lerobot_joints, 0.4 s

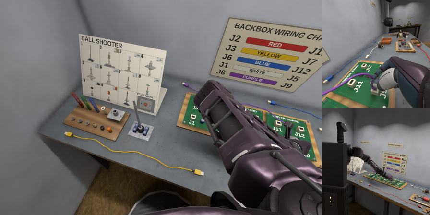R joints 71 5 127 119 10 -55 -31, 263 -549 895, 63 -39 -67, -52 -86 1, 0, tips 14 32 104, 14 46 105, 5 36 60, -8 34 54, -18 33 49. Torso joints 712. Base. Camera 122 -16 1423, 58 -11 -81, -19 -98 0
{"j1.pos": 70.8, "j2.pos": 4.5, "j3.pos": 127.4, "j4.pos": 119.0, "j5.pos": 9.7, "j6.pos": -54.6, "j7.pos": -30.5, "grip.pos": 0, "thumb_x.pos": 13.9, "thumb_y.pos": 32.3, "thumb_z.pos": 104.1, "index_x.pos": 14.5, "index_y.pos": 46.1, "index_z.pos": 104.8, "middle_x.pos": 5.4, "middle_y.pos": 36.4, "middle_z.pos": 60.4, "ring_x.pos": -8.4, "ring_y.pos": 33.8, "ring_z.pos": 53.9, "little_x.pos": -17.6, "little_y.pos": 32.7, "little_z.pos": 48.7, "t1.pos": 711.7, "forward.pos": 0.0, "left.pos": 0.0, "turn_left.pos": 0.0}

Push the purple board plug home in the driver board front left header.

{"j1.pos": 68.7, "j2.pos": 4.1, "j3.pos": 128.7, "j4.pos": 115.7, "j5.pos": 12.0, "j6.pos": -52.2, "j7.pos": -31.1, "grip.pos": 0, "thumb_x.pos": 12.9, "thumb_y.pos": 38.2, "thumb_z.pos": 102.0, "index_x.pos": 14.4, "index_y.pos": 39.9, "index_z.pos": 102.7, "middle_x.pos": 5.4, "middle_y.pos": 36.4, "middle_z.pos": 56.0, "ring_x.pos": -8.4, "ring_y.pos": 33.7, "ring_z.pos": 50.8, "little_x.pos": -17.7, "little_y.pos": 32.9, "little_z.pos": 45.5, "t1.pos": 711.1, "forward.pos": -0.1, "left.pos": -0.1, "turn_left.pos": 0.0}
